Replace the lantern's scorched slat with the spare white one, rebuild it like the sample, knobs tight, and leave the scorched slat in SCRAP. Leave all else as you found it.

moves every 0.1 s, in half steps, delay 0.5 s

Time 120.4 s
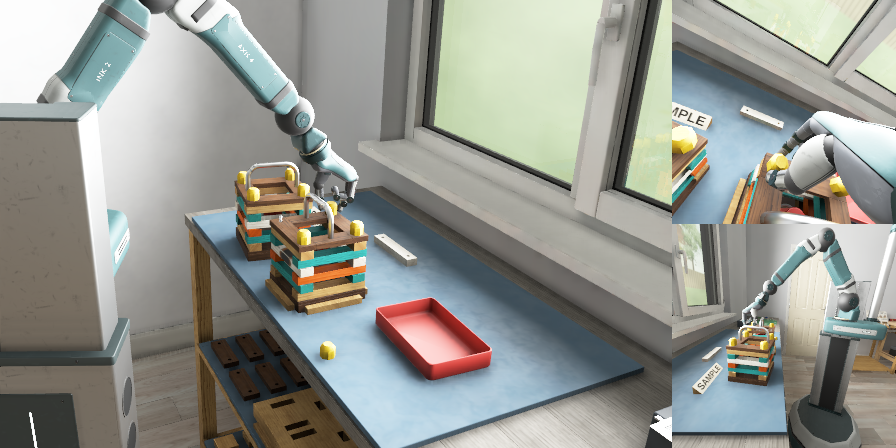C523 R502636601485598511595511528012t515527624i516564625m506544573e426522551

R511500494541594537500
R509500491547602531500t500506500i500494500m500500501
R501500486554600523500t500511500i500493500
R499500487551586513500t500508500i500493499
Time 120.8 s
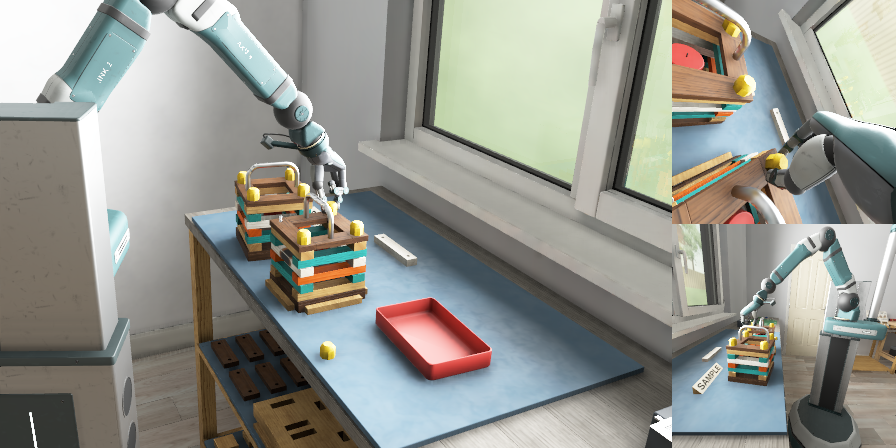C523 R502636601515596476558511581013t516527624i515565625m507544572e425522553

R501500497510518501500t501507498i501491497
R502498508466444491500t503523492i504475490m500500498
R501498513446406481500t505536484i507463481m500500497
R495498512449398473500t503526491i505475490m500500498
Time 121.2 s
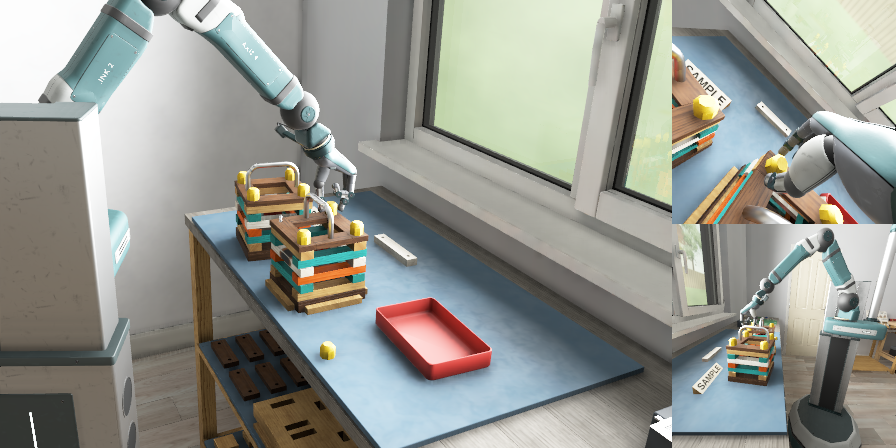C523 R502636601487599501591511541018t515523624i515568626m507544573e427523552

R490500510455398463500t500509498i501493498m500500501
R489500508464412463500t500498500i497503500m500500502
R496500505492482493500t502496500i492505500m500500502
R505498497523558526500t501495500i497506500
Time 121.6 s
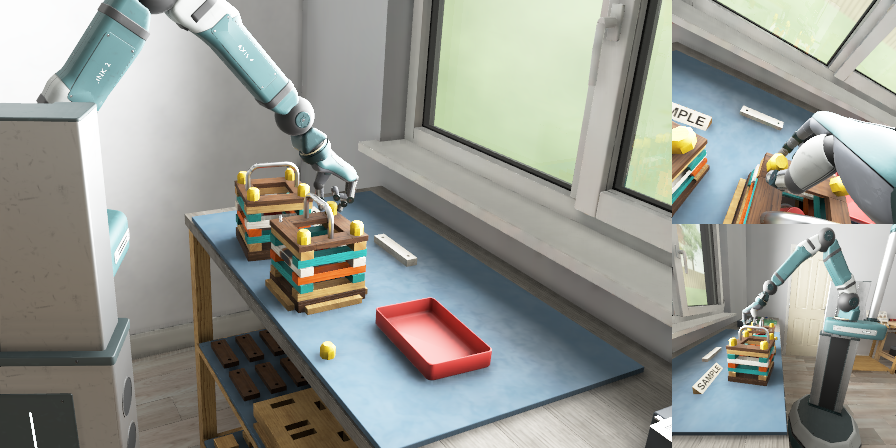C523 R502636601485598511595511528012t515527625i515563625m507544573e426522551

R511500492541594537500
R508500489548602533500t501507500i500495500m499500501
R502500487554602523500t501507500i500495500
R499500487551586513500t501507500i500494500
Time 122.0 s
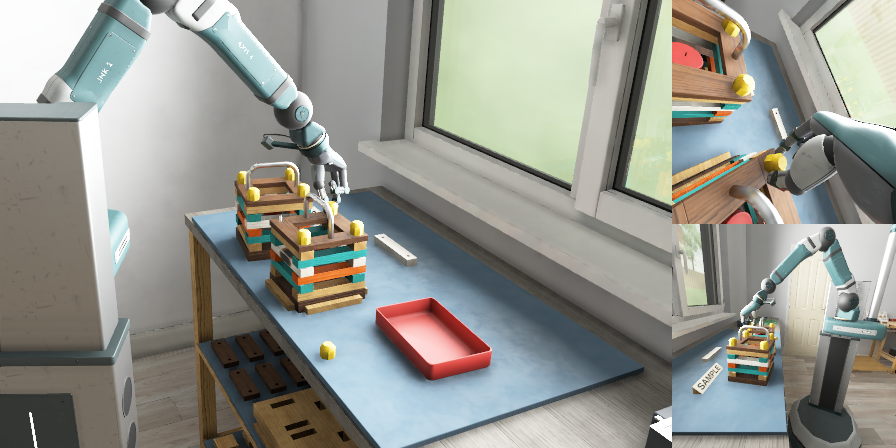C523 R502635601516596476557511581013t513526625i518564626m507544573e425522553

R502500495510516501500t501508498i501492498
R502500508466444491500t503524492i504477491m500500497
R501500513447406483500t504538483i507464481
R495498512449398473500t503533487i506469486m500500498
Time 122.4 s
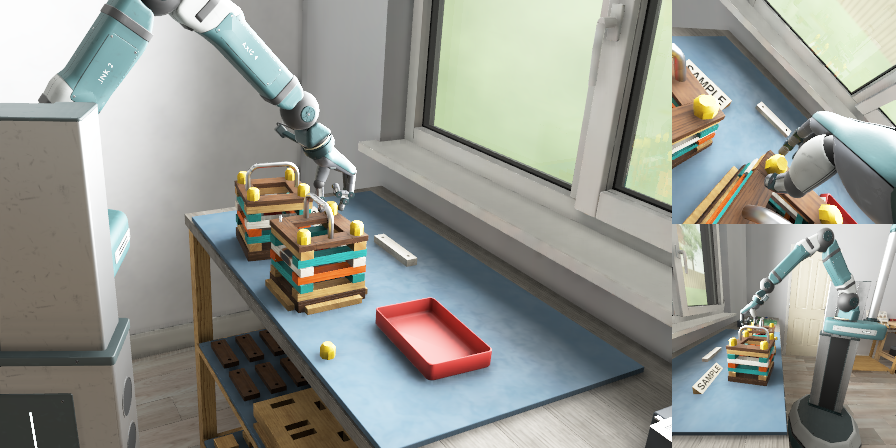C523 R502635601487599501590511541018t515523625i515568626m507544574e427523552

R490500510455398463500t501511497i501490497m500500501
R490500508464412463500t499498500i500503501m500500502
R499500503492482493500t499496500i500505501
R508498498523556526500t498495500i500506500
